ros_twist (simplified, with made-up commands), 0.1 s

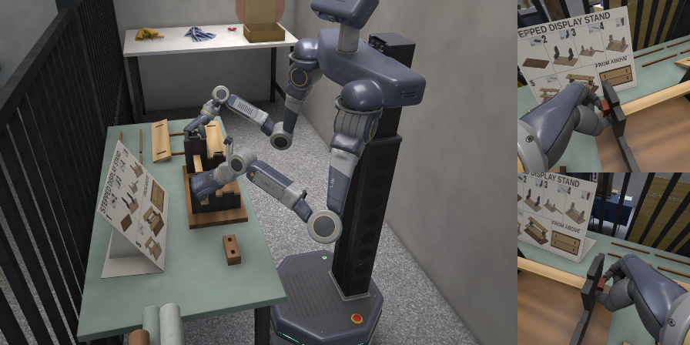R 494 -256 115, 5 47 -88, 100 -5 3, 7, tips 17 32 123, 16 62 125, 7 45 62, -10 43 56, -22 42 51. L 501 33 115, 0 -47 -88, -100 4 -2, 0, tips 18 -38 123, 16 -56 124, 7 -45 62, -11 -43 56, -22 -42 51. Base. Camera 592 1148 916, -20 -81 -55, -97 24 0

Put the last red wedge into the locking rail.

right_twist: {linear: {x: 0.000, y: 0.000, z: 0.000}, angular: {x: 0.00, y: 0.00, z: 0.00}}
right_gripper: {position: 0.000}
right_thumb: {thumb_x: 0.000, thumb_y: 0.000, thumb_z: 0.000}
right_index: {index_x: 0.000, index_y: 0.000, index_z: 0.000}
right_middle: {middle_x: 0.000, middle_y: 0.000, middle_z: 0.000}
right_ring: {ring_x: 0.000, ring_y: 0.000, ring_z: 0.000}
right_little: {little_x: 0.000, little_y: 0.000, little_z: 0.000}
left_twist: {linear: {x: 0.000, y: 0.000, z: 0.000}, angular: {x: 0.00, y: 0.00, z: 0.00}}
left_gripper: {position: 0.000}
left_thumb: {thumb_x: 0.000, thumb_y: 0.000, thumb_z: 0.000}
left_index: {index_x: 0.000, index_y: 0.000, index_z: 0.000}
left_middle: {middle_x: 0.000, middle_y: 0.000, middle_z: 0.000}
left_ring: {ring_x: 0.002, ring_y: 0.007, ring_z: 0.010}
left_little: {little_x: 0.000, little_y: 0.000, little_z: 0.000}
cmd_vel: {linear: {x: 0.000, y: 0.000}, angular: {z: 0.00}}
